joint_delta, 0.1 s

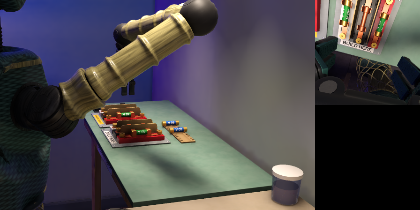R joints 138 42 58 124 -59 -76 108, 562 -121 209, 0 -1 -100, -63 -77 1, 112. Torso joints 563. Base. Camera -834 -1153 621, 82 51 -26, 54 -84 3

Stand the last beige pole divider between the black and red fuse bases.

R502499501501505500501500 B500500500
